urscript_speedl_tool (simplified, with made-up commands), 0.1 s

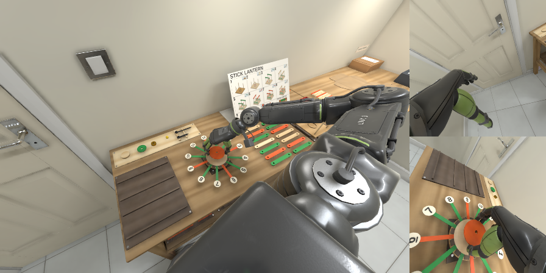R 55 540 396, -2 100 0, -100 -2 3, 64, tips 15 8 124, 24 87 125, 6 87 125, -10 42 57, -21 41 53. L -571 260 -174, 0 100 0, 66 0 -75, 96, tips 15 12 123, 21 -106 124, 4 -106 125, -13 -107 122, -28 -104 102. Base. Head -41 48. Camera 604, 0 74 67, 100 0 0

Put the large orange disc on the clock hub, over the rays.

right: speedl(in_tool([0.001, -0.002, 0.017, 0.00, 0.00, 0.00]), a=5)
right: rq_move(125)
right: set_thumb([0.000, 0.000, 0.000])
right: set_index([0.000, 0.000, 0.000])
right: set_middle([0.000, 0.000, 0.000])
right: set_ring([0.000, 0.000, 0.000])
right: set_little([0.000, 0.000, 0.000])
left: speedl(in_tool([0.000, 0.000, 0.000, 0.00, 0.00, 0.00]), a=5)
left: rq_move(0)
left: set_thumb([0.000, 0.000, 0.000])
left: set_index([0.000, 0.000, 0.000])
left: set_middle([0.000, 0.000, 0.000])
left: set_ring([0.000, 0.000, 0.000])
left: set_little([0.000, 0.000, 0.000])
set_base([0.000, 0.000, 0.00])
set_head([0.00, 0.00])
